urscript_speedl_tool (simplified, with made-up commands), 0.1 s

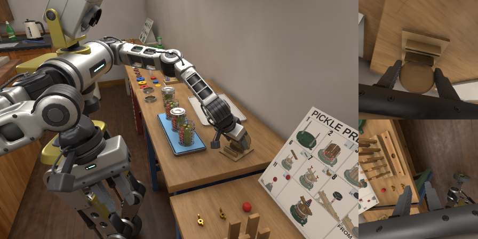R -125 352 303, 29 96 -4, -94 28 -20, 28. L 198 508 698, 42 84 35, -63 0 78, 65. Base. Camera 1413, -2 50 87, 100 3 0

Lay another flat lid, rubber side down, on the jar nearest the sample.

right: speedl(in_tool([0.000, 0.000, 0.000, 0.00, 0.00, 0.00]), a=5)
right: rq_move(191)
left: speedl(in_tool([-0.108, 0.040, -0.169, -0.01, 0.17, 0.01]), a=5)
left: rq_move(110)
set_base([0.000, 0.000, 0.00])
